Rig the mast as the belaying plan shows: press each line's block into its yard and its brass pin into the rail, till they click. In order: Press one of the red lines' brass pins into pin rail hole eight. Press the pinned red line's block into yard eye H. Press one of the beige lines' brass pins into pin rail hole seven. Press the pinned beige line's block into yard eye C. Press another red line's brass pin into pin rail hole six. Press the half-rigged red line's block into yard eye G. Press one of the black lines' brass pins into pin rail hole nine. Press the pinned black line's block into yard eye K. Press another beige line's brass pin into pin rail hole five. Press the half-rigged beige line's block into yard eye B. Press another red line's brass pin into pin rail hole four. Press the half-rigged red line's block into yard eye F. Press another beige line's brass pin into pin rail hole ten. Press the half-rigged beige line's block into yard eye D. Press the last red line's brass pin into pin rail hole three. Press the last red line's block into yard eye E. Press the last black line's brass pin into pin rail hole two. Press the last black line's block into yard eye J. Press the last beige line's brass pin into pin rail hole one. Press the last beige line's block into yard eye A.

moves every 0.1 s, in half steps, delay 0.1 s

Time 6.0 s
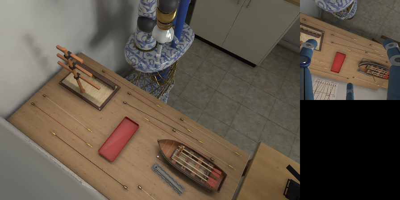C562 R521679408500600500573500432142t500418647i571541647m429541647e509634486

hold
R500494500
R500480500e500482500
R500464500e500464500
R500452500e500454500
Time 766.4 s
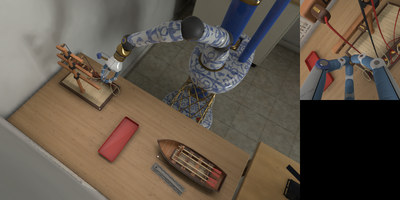C562 R452740409446575461527560576006t500491645i511504644m488505644e551649413

R495498486507502512500
R493498482509502515500i479497488
R493496484509502515500
R493498488
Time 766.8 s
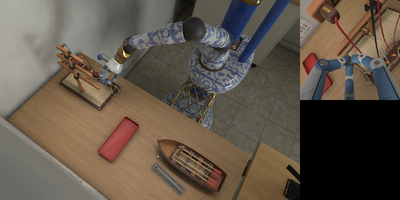C562 R450740406440572464523558578006t500491645i511504644m488505644e553649410

R495498490502500504500t500502499
R495500492
R498500494498500498500
R496500496491500489500
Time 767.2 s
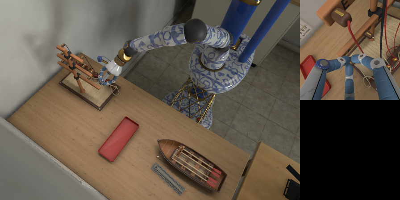C562 R449740404438571466522557579006t500491645i511504644m488505644e553650410

R494500500485500479500
R494500500485500479500t500510494i483492490m516492491
R496502500489500485500
R500502498496498498500
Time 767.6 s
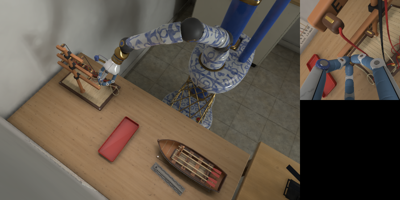C562 R449740404447574459529561573005t500494643i511504644m488504644e549651413

R500504496501498512500
R502504494511500519500
R501502492517502519500
R498500494508500503500
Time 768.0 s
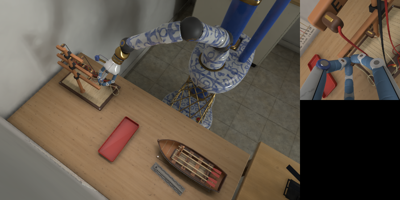C562 R449740404441571461524561576004t500495643i511504644m488504644e552650412

R494500496493500486500
R492502501483498483500t500505497
R494504498481496489500
R494506496490498501500i483493491
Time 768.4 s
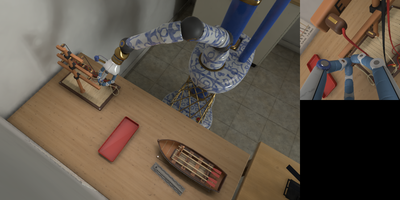C562 R448740404446573457527563573003t500496642i511503644m488504644e549651415

R496506494501498510500t500505497
R497504492
hold
hold
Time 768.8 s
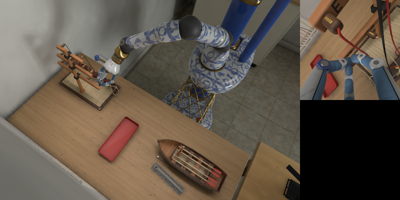C562 R448740404444570456524565572003t500496642i511503645m488504644e549651415

hold
hold
R497504492509500511500t500510494i478490485m522490486
R497504490513500519500t500511494i476489484m523490485
R497504492504500506500t500511494m523489485
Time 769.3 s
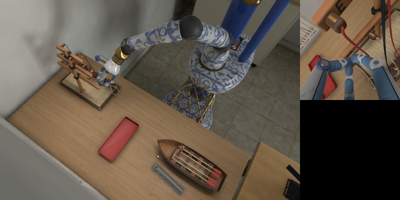C562 R448740403439568459520563575003t500496642i511503645m488504644e550650414

R494504494493500486500
R494504496495502482500
R498502498505504488500m524489484
R500502500508504493500
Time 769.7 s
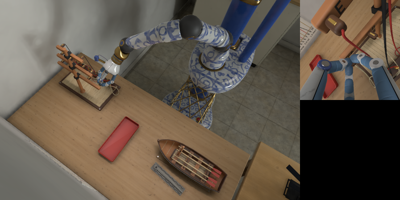C562 R448739403445572458526562574002t500497642i511503645m488504644e550650415

R500504502506502496500m524489485
R500504502t500504497i482494489m517493490
Rt500493502i495501498m505500498
Rt500485504i505507501m496506501
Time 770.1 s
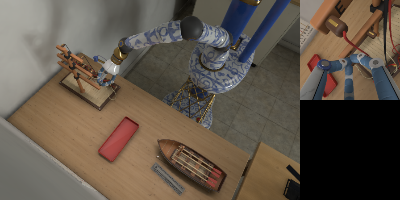C562 R448740403446574461528560575004t500495642i512502645m488503645e550650414

Rt500484505i506508502m494507502
Ri506508502m495507502
Ri503504501m497503501
Ri501501500m499501500
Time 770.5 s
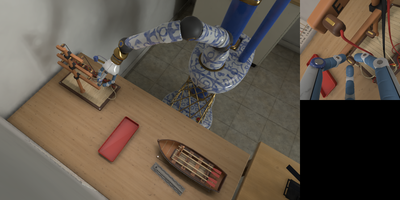C562 R448740404446574461528560575025t500480647i518510647m483511647e550650414

R502500500t500499500
R504500506t500501500
R509500511
R513500521496500502500
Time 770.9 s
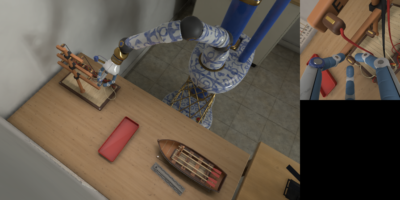C562 R449740405446574461528560575025t500480647i518510647m482511646e550650414

R518500529492500505500
R516502529478498507500
R514508525465496512500e474508538
R510510523453496517500e459524543
